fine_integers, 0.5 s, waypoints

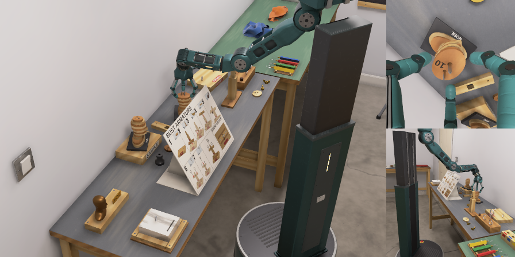R 507 330 130, 0 -1 -100, -90 43 0, 67, tips 0 -42 152, 36 21 153, -36 21 152. Base. Camera -1311 1330 1409, 70 -41 -58, -50 -87 0
50732,33041,12952,16775,-26521,125,6728,0,-4193,15236,3631,2096,15256,-3634,2098,15219,0,0,0

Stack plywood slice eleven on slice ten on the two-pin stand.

48904,29121,19346,13811,-30012,-107,6159,0,-3890,15239,3354,1936,15237,-3401,1921,15221,-25,0,-1
